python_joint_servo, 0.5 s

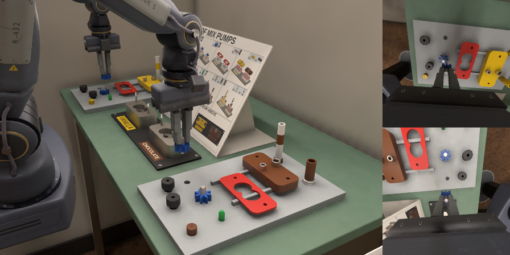R joints 5 12 6 114 -26 57 -74, 385 -252 93, 0 0 -100, -100 0 0, 11. L joints 4 12 -15 107 -20 56 -97, 388 355 89, 0 0 -100, 100 1 0, 11. Torso joints 492. Base. Camera 83 -877 439, 42 80 -42, 88 -47 -1
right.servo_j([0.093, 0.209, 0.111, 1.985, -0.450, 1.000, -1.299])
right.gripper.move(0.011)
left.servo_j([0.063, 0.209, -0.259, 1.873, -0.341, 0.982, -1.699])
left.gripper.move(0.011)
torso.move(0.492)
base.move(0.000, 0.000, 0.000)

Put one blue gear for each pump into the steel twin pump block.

right.servo_j([-0.098, 0.321, 0.195, 1.904, -0.458, 1.073, -1.032])
right.gripper.move(0.000)
left.servo_j([-0.179, 0.245, -0.134, 1.903, -0.370, 1.043, -1.320])
left.gripper.move(0.000)
